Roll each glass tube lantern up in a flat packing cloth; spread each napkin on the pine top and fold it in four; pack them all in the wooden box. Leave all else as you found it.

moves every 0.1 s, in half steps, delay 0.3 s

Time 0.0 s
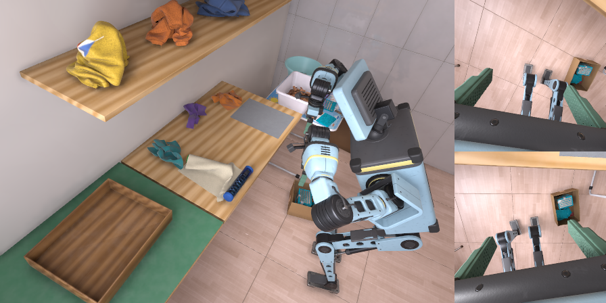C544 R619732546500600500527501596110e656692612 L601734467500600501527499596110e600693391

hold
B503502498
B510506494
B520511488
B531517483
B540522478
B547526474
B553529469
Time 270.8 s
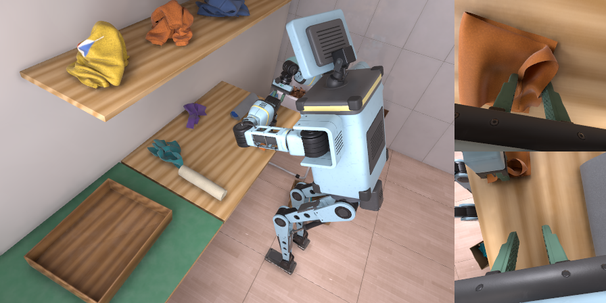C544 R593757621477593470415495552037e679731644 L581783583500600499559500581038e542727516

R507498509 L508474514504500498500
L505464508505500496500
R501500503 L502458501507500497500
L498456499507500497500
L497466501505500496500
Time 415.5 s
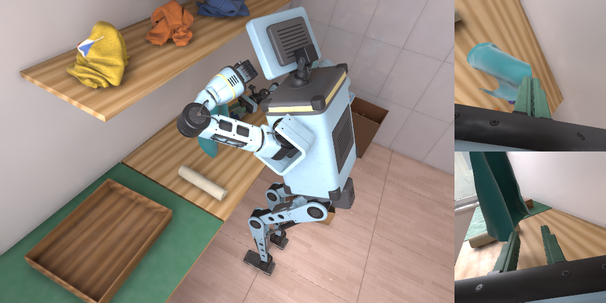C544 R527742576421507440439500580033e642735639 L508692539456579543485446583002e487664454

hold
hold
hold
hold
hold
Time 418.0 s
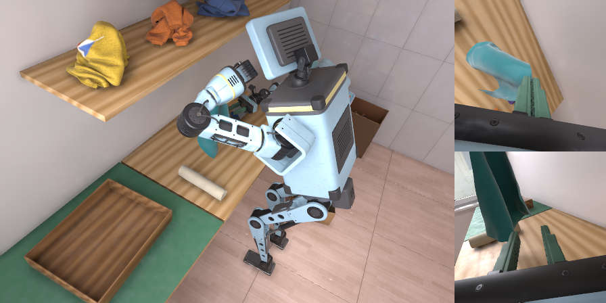C544 R527742576421507440439500580033e642735639 L508692539456579543485446583002e487663454

hold
hold
hold
hold
hold
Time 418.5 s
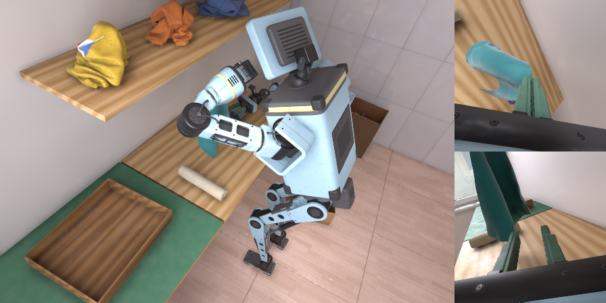C544 R527742576421507440439500580033e642735639 L508692539456579543485446583002e487663454

hold
hold
hold
hold
hold
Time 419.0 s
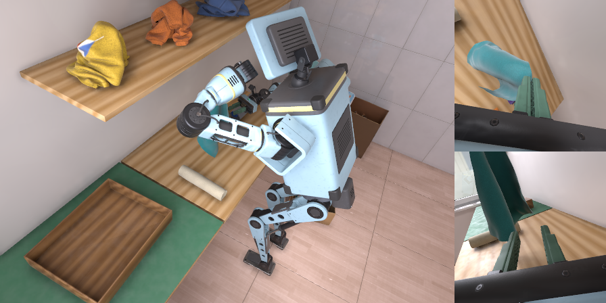C544 R527742576421507440439500580033e642735639 L508692539456579543485446583002e487663454

hold
hold
hold
hold
hold
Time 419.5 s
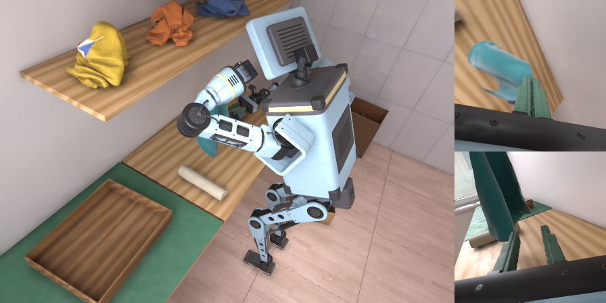C544 R527742576421507440439500580033e642735639 L508692539456579543485446583002e487663454

hold
hold
hold
hold
hold
hold
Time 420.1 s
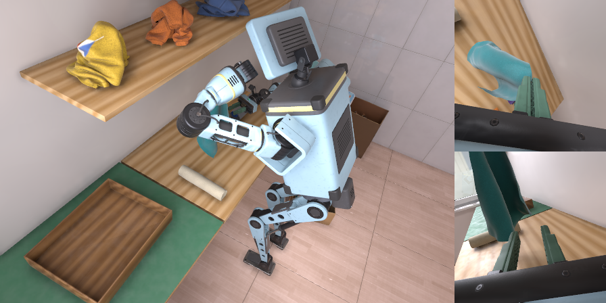C544 R527742576421507440439500580033e642735639 L508692539456579543485446583002e487663454

hold
hold
hold
hold
hold
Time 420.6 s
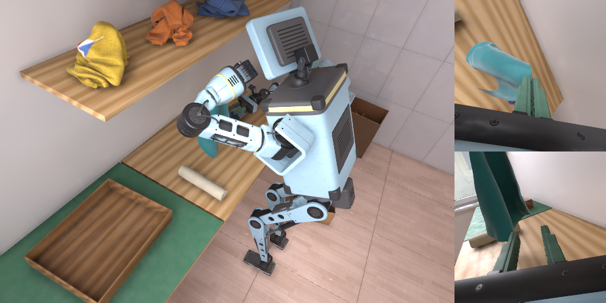C544 R527742576421507440439500580033e642735639 L508692539456579543485446583002e487663454

hold
R499500497
R498500492497500501500
R497498486496500502500
R494498483498500503500
R493498480498500503500
R495498478497500505500
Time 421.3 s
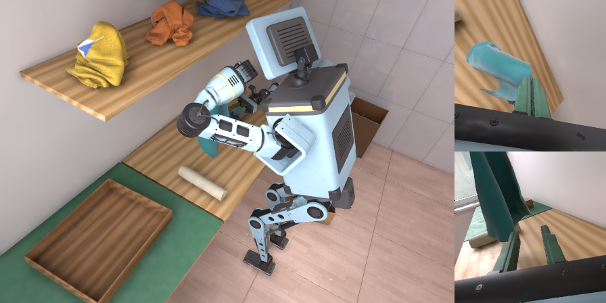C544 R527742575421506439439500580033e642735639 L508692539456579543485446583002e487663454

R495496478497500505500
R495498481
R497498486497500501500
R498498492499500502500
R498500496499500502500
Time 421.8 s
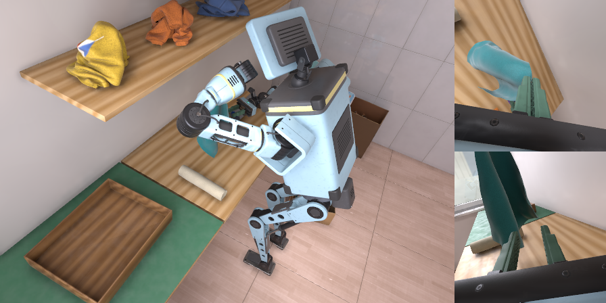C544 R526741569420502439439500580033e639739637 L508692539456579543485446583002e487664454

hold
hold
hold
hold
hold
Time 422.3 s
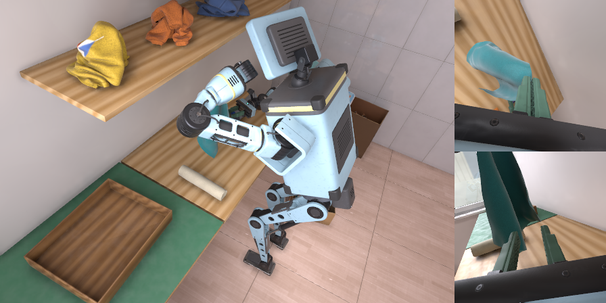C544 R525741567420500439439500580033e637740636 L508692539456579543485446583002e487663454

hold
R497502498500498500500
R492502498500496500500
R483504497500492500500
R476508497500490500500
R473510495500488500500
R471508494500486500500
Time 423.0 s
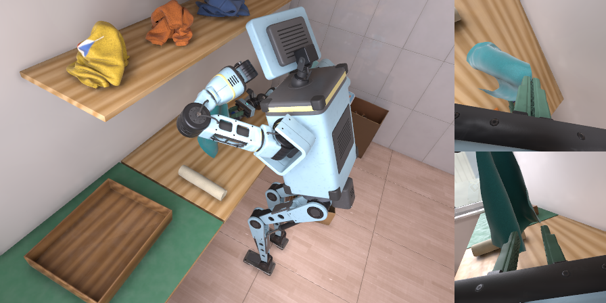C544 R524741567422500438438500578033e637741635 L508692539456579543485446583002e487664454

R470508496500486500500
R470508496500486500500
R471508494500486500500
R471508494500486500500
R473510495500486500500
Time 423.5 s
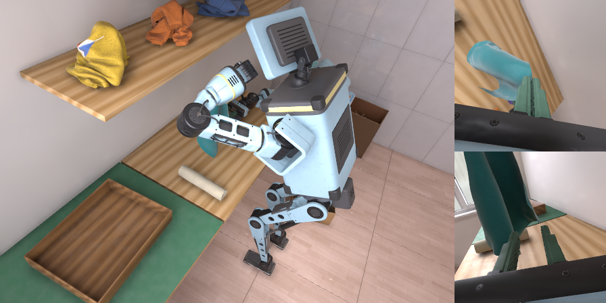C544 R516743566430500428428500570033e629748629 L508692539456579543485446583002e487663454

R474510496500488500500
R480506498500490500500
R487504499
R494502499500498500500
hold
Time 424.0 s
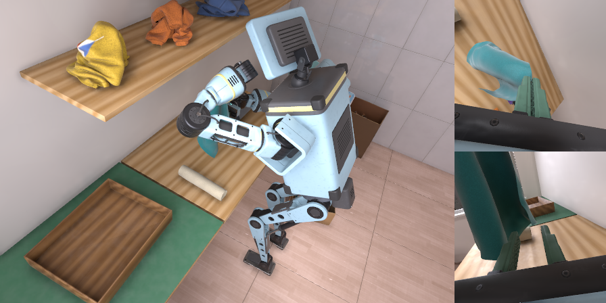C544 R508746564440499420420500560033e616750625 L508692539456579543485446583002e487663454

R500500500
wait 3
R499500497
R495500492
R492500486500502500500
R488500481
R488498477500502500500
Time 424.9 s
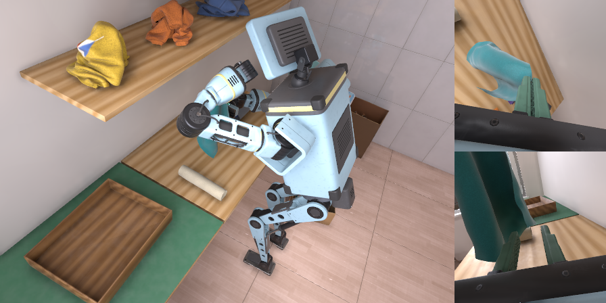C544 R507746564441499419419500559033e615750624 L508692539456579543485446583002e487663454

R487498476500504500500
R487500476
R487500476502504501500
R487500478
R489500479500502500500
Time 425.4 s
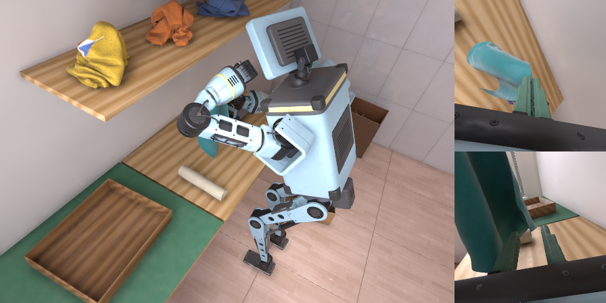C544 R504746559440499420420500560033e612751623 L508692539456579543485446583002e487663454

R490500485
R493500489500502500500
hold
hold
hold
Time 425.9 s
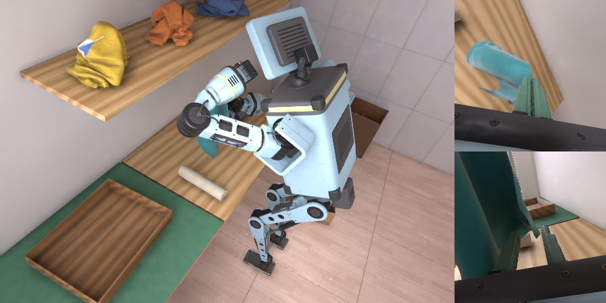C544 R501746553438500422422500562033e608751621 L508692539456579543485446583002e487663454

hold
hold
hold
hold
hold
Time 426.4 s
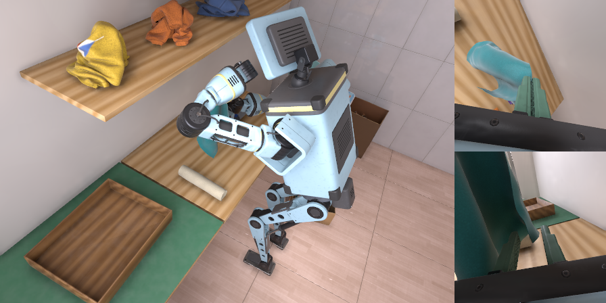C544 R501746552437500422422500563033e608751621 L508692539456579543485446583002e487663454

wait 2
R500500500501500498489
hold
R500500500500500500500
R501500498
R501500498500500500490
hold
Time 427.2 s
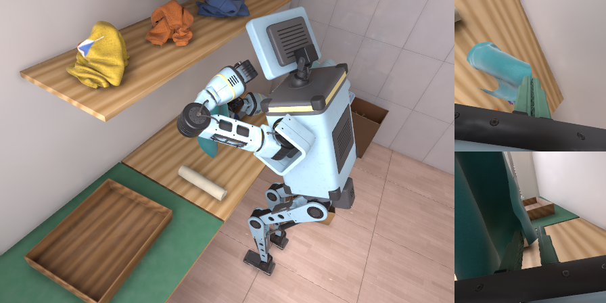C544 R501746553437500422422500563022e608751621 L508692539456579543485446583002e487663454

R500500500
hold
R500500500500500500494
R500500500500500500488
hold
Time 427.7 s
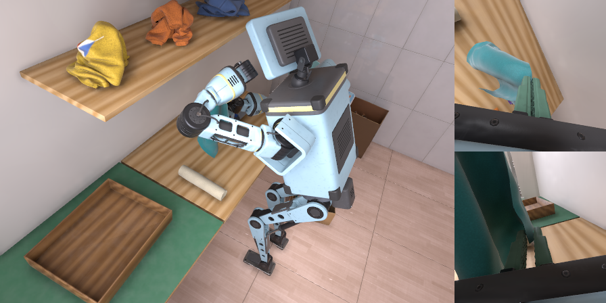C544 R501746552437500422422500563012e608751621 L508692539456579543485446583002e487663454

hold
hold
hold
hold
hold
R499498502 L498500499500504500500
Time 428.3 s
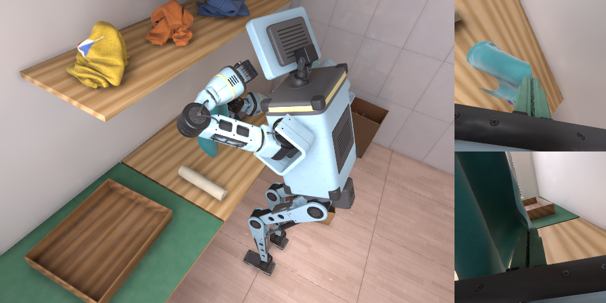C544 R501746552437500422422500563002e608751621 L508692539456579543485446583002e487663454

R500496504503500499500 L496500500499508502500
R500492507505498499500 L492502498499512506500
R502488508507498500500 L489504498498516508500
R503484511510498499500 L486506496496524511500
R501482514513498498500 L483504497496528514500
R501480517514496497500 L481506496496530514500
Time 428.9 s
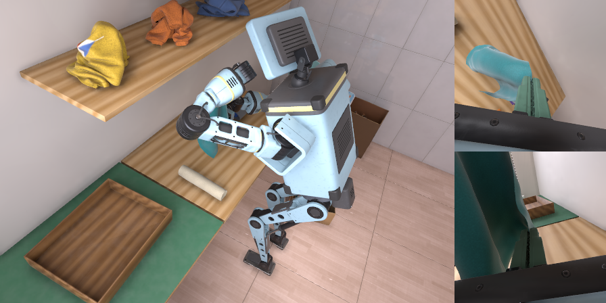C544 R501744554438503422422498562002e607748624 L507693538457578546494447585002e487665451

R501480517514496497500 L479506497496532514500e505518456
R501480517515496498500 L479506497496534514500
R501478517514496499500 L481508496496534514500
R501480517514498499500 L481508496497532517500
R501478517514498499500 L481506496497532517500
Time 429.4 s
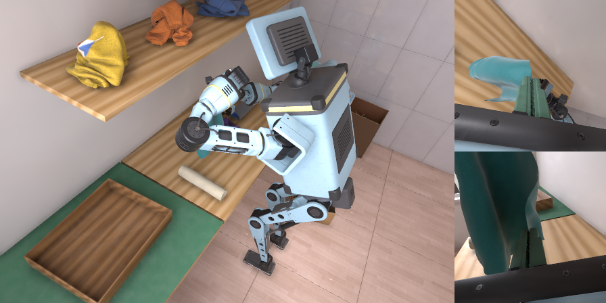C544 R501739558440513421420493560002e605740631 L502694538461574554523451584002e487670443

R501478517514496497500 L481506496496534514500
R501478517514496497500e492472516 L480506495496534514500
R501478517515496498500 L481506493495532516500
R501480517514498499500 L483508494495532516500
R501478517514498499500 L481508496496532514500
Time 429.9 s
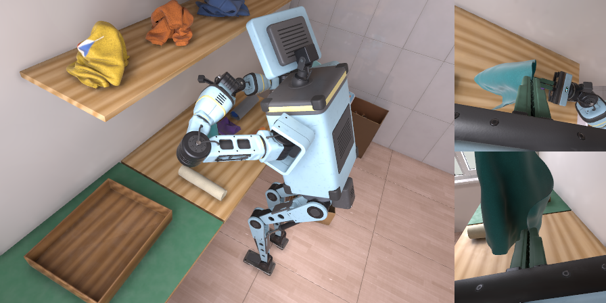C544 R501733562442525422418487556002e603730637 L497696537469571563554459573002e489676432

R501480517515498498500 L481508496496534514500
R499480518514498497500 L480508495497532517500
R497484517513498498500 L480508498498532520500e510504480
R495486516514500499500 L478510498498530520500e509506482
R492486514514502499500 L478510498499530521500
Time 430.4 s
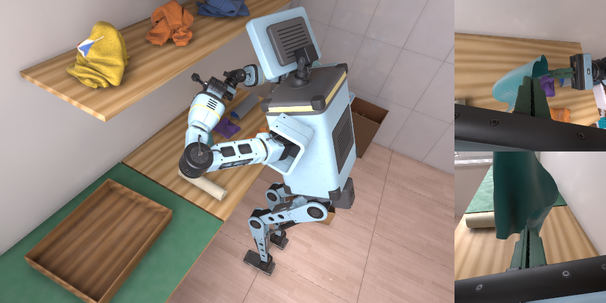C544 R502728567445536425417481552002e601721641 L492698535479570569579471554002e492681425

R490486513513502498500 L476512497499530521500
R488490512513504498500 L475512499500528523500
R488490512513504501500 L476512502502528524500
R489490510513504501500 L477512500500528523500
R488490512513504498500 L475510499500528523500
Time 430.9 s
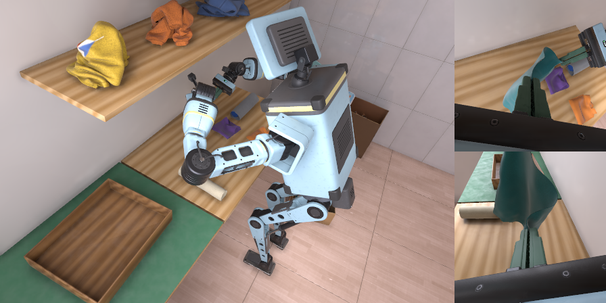C544 R500724571445546431417476550002e599714643 L486700535485567573595489530002e494684420

R487490511513504498500 L477512500501528522500
R488490512514504499500 L476512502503530523500
R488490512513504501500 L477512500502528524500
R487488513512504500500 L475512499500528523500
R488490512513504498500 L477512500501528522500
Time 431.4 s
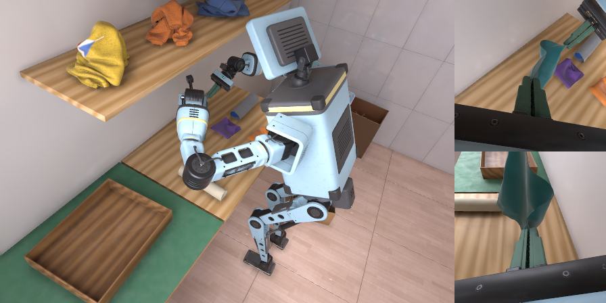C544 R497721574442554439419470550002e595708643 L479704535491563577599510504002e495687419

R488490512513502498500 L477512500501530522500
R488490512514502499500 L477512500500528523500
R488490512514504499500 L477512500502528524500e497504505
R488490512512504500500 L477514500501528522500
R487492513512504500500 L474514501500526519500
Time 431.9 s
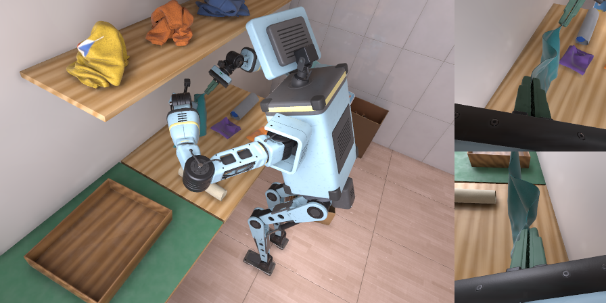C544 R493718577441562448420465549002e592702643 L472707535499561579592531478002e495690419

R486492512512504500500 L474514501500520516500
R481496512510504499500 L473514502500516512500
R479500511510504499500 L472516504499512506500
R477504512508504498500 L470516508497506501500
R477506512508504498500 L469516509497502498500
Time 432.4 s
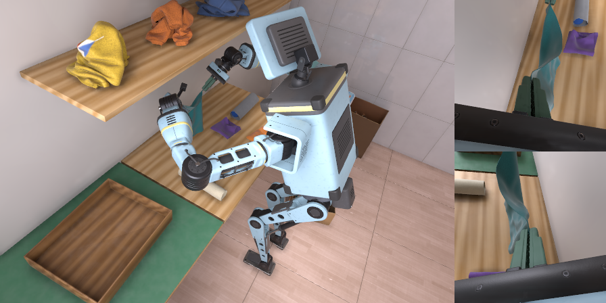C544 R490716581440567457422460547002e589697642 L466710535505561579578547459002e493692422

R477506512508504498500 L467516508498500496500
R475506511508502498500 L469516509498500496500
R475508511507502500500 L469516509498500496500
R477508512505504499500 L470516508496500495500
R480506509505504499500 L475512506498498496500
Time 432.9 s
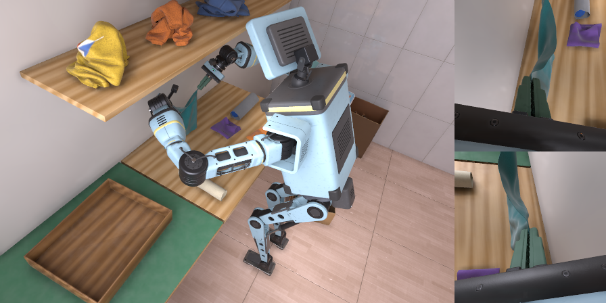C544 R484717584440572465422458547002e584695639 L457715538509563577576545454002e490695428

R484502507505502499500 L481510505498498496500
R488502504 L486508503
R492502505 L491504504
L496502502
hold
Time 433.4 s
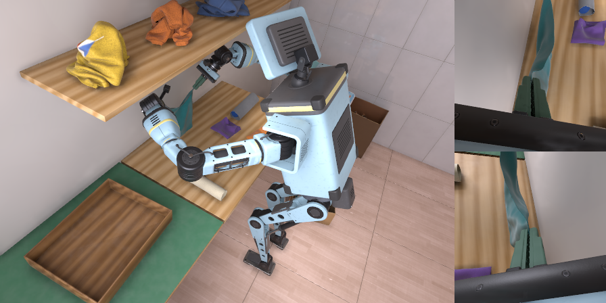C544 R478719586440574470423457546002e580694636 L450718539511564576578541453002e488696435

hold
hold
hold
hold
hold
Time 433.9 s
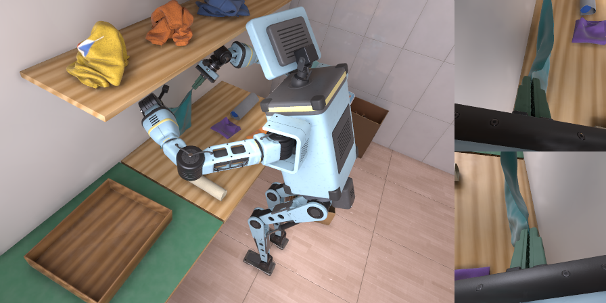C544 R478719587440574470423456546002e579694635 L449718540511564576578541454002e487697436

hold
hold
hold
hold
hold
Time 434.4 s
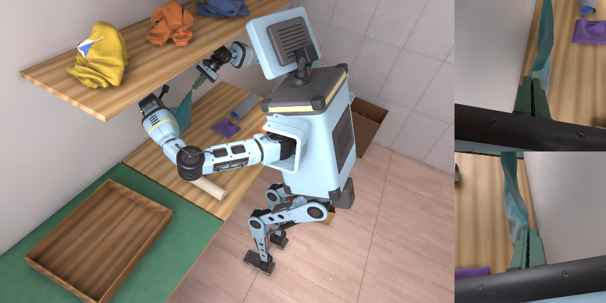C544 R478719587440574470423456546002e579694635 L449718540511564576578541454002e487697436

hold
hold
hold
hold
hold
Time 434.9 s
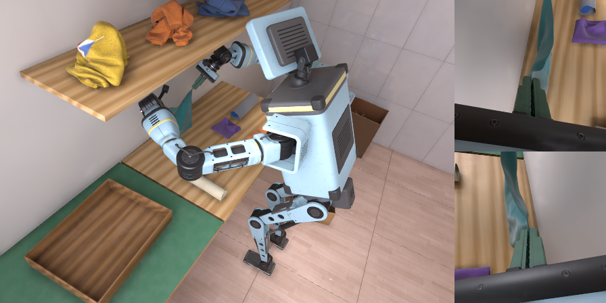C544 R478719587440574470423456546002e579694635 L449718540511564576578541454002e487697436

hold
R500498500
R500496500
R501494503
R502494504 L500502500
R504494505
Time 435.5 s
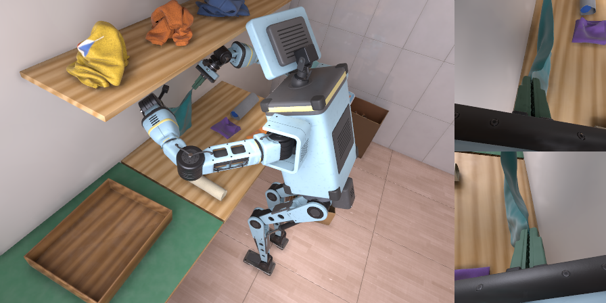C544 R478719587440574470423456546002e579694635 L449718540511564576578541454002e487697436

R504494505 L500504500e500496500
R504498505 L501508498e499494497
R505506503e504496505 L502514497
R504516500 L504520498
R505518499 L505522499500502500500
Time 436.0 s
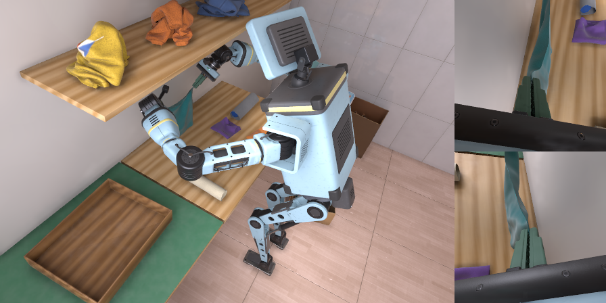C544 R478717588440574470423456546002e580693636 L450719540511564576578541453002e487696436

R509528493 L508528495
R511528493 L511528493
R518530490501500498500 L516530489
R524532487499500497500 L523532486499500497500
R528534484498500496500 L527532486
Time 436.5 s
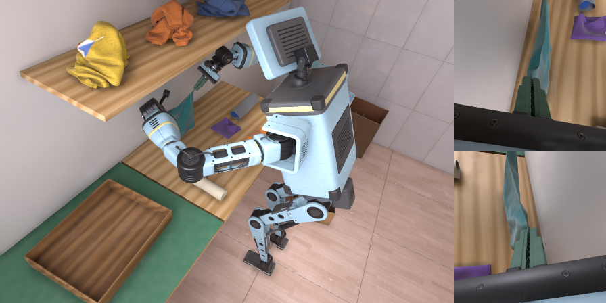C544 R480721587440574470423456546002e581694637 L451724539512564576578541453002e488698434

R529536483498500496500 L529534483499500497500
R530536481498500496500 L529534483
R532536482498500496500 L530534481497500498500
R532536482498500496500 L532534482
R532536482 L532534482499500497500
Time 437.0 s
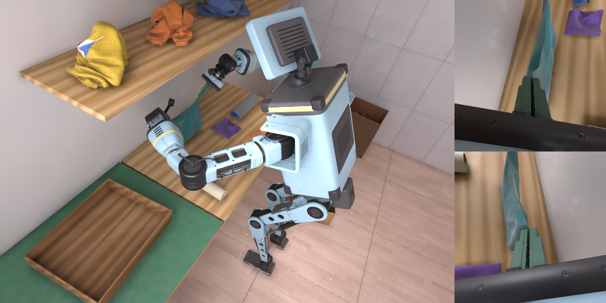C544 R486730584442575469422459547002e585699639 L457733536513564576579540453002e491701428

R532538482498500496500 L531534484499500497500
R530536481 L529534483499500497500
R530536481498500496500e512512503 L530536481498500496500e512498479
R533536480498500496500e512510503 L530534481
R532536482498500496500 L531532484
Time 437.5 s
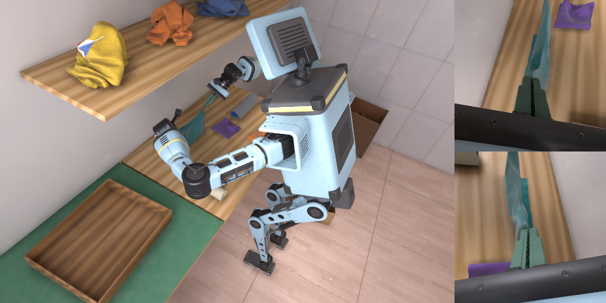C544 R495740579444577468421462548002e589704640 L465742531514565575580537453002e494703422

R532538482498500496500 L531536484499502497500
R532536482498500496500 L531534484
R532536482 L530534481497500498500
R532536482499500497500 L530534481
R532536482499500495500 L530534481499500497500
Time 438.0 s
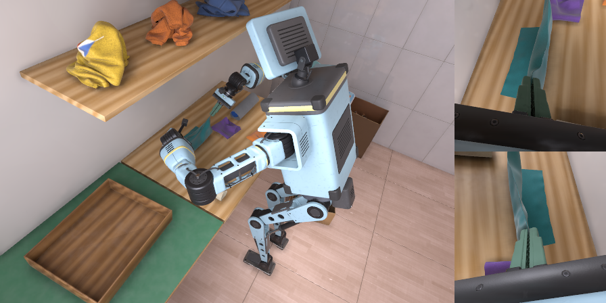C544 R503750573447578466420466549002e592709641 L473752526516566574580535452002e498704416

R530536481 L530534481499500497500
R530536481498500496500e517542494 L531534484
R532536482498500496500e522554490 L531534484498500499500
R532536482498500496500e524554487 L531534484497500498500
R529534483499500495500e521548485 L526530483494498499500
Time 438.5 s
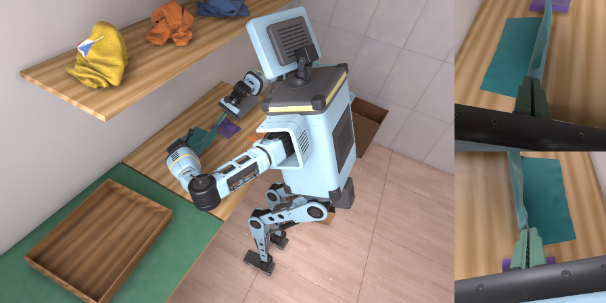C544 R513761568449579465418469549002e597718640 L482762520517566573581533451002e502705411

R529534483500500493500e519548481 L526532483488498500500
R526532483500500493500e517546480 L526532483482496503500
R525530485501502491500e515542479 L525528485479496504500
R527530486500502488500e513540478 L525528485476494504500
R525530485500502488500e512540477 L524528487476494504500
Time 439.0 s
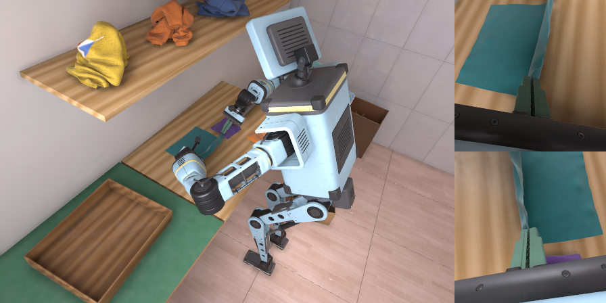C544 R521771563454581464417475550002e602731636 L490771516516571568582529450002e504706409

R525530485500500488500e513540475 L524528487476494504500
R525528485502500489500e514540473 L523526486476494504500
R523526486501502491500e515536472 L522522487478496505500
R519522488501502491500e515534474 L519520488481496505500
R514516492e510520483 L512514491486496503500
